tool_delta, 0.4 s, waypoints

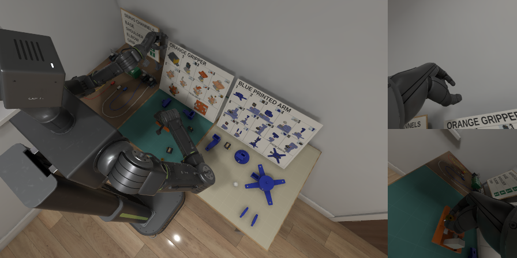R -207 963 499, 0 100 1, -70 -1 72, 4, tips 13 28 104, 13 52 105, 6 37 54, -9 36 49, -18 35 44. L -152 658 759, 72 54 44, -16 74 -65, 13, tips 13 -21 105, 13 -58 106, 5 -36 62, -9 -34 55, -18 -33 50. Base. Camera 1049, -3 90 43, 100 4 0

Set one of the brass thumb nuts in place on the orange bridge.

R500501506500501500496t500507498i501494498m500500500r500500500l501500500 L500500500499499500499t500501500i499500499m500500499l501500499 B500500500
